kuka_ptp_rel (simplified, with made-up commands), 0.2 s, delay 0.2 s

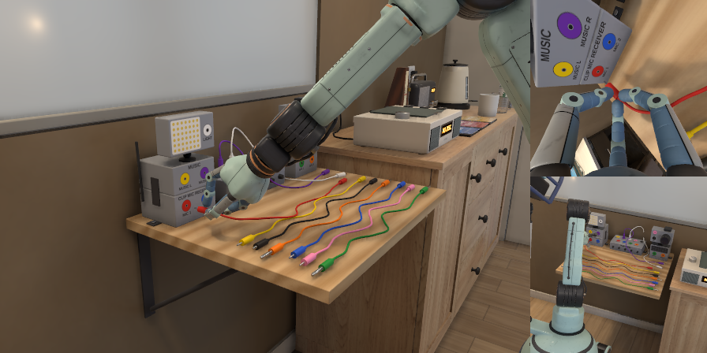R joints -24 11 112 82 -18 115, 587 189 49, 72 6 -69, -69 7 -72, 9, tips 0 -17 146, 9 4 144, -9 4 144. Torso joints 21. Base. Camera 17 776 348, 58 -77 -28, -80 -60 0

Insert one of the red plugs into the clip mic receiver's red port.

PTP_REL {A1 0.40, A2 0.70, A3 -1.07, A4 0.07, A5 0.25, A6 0.66}
GRIP(0.0)
